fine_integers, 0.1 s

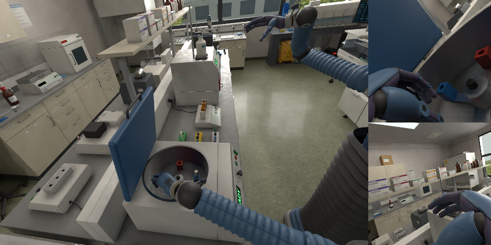R 656 -370 1547, 85 28 -45, 44 -85 29, 116, tips 15 -27 139, 23 111 142, 6 111 142, -11 111 137. L 1064 270 1069, 34 -23 -91, -76 51 -41, 56, tips 15 -7 144, 23 -77 142, 6 -77 142, -10 -78 138. Camera 828 700 1769, 20 -78 -59, -98 -16 -12
65557,-36993,154673,25336,8524,16468,11620,1503,-2702,13872,2304,11070,14223,606,11095,14215,-1055,11149,13747,106353,27023,106852,-13539,25574,-5403,5554,1466,-655,14380,2280,-7723,14211,593,-7693,14227,-1044,-7754,13758

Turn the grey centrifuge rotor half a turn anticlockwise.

65443,-36982,154723,25316,8523,16473,11620,1502,-2701,13873,2305,11069,14224,607,11094,14215,-1056,11148,13747,102645,26925,106979,-14773,24707,-5204,5589,1490,-596,14342,2277,-7728,14208,590,-7718,14223,-1041,-7750,13756
